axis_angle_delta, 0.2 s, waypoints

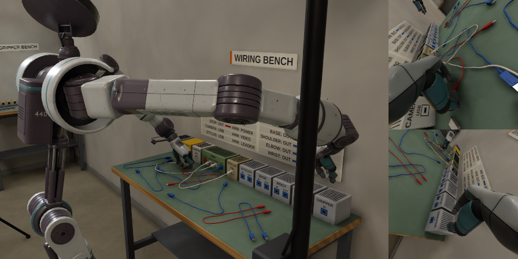R 762 -583 206, 37 -10 -92, 27 96 0, 14, tips 21 34 153, 23 83 155, 8 54 93. L 693 233 10, 28 3 -96, -17 99 -1, 15, tips 24 -33 133, 26 -83 135, 9 -54 92. Base. Camera -370 -1276 739, 58 77 -27, 80 -60 -2

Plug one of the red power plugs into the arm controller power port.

right position: 0.0 0.0 0.0; gripper: 1.4; thumb: 0.0 0.0 0.0; index: 0.0 0.0 0.0; middle: 0.0 0.0 0.0
left position: 0.0 0.1 2.8; rotation: -0.41 -0.86 -0.30 0.7; gripper: 1.5; thumb: 0.0 0.0 0.0; index: 0.0 0.0 0.0; middle: 0.0 0.0 0.0
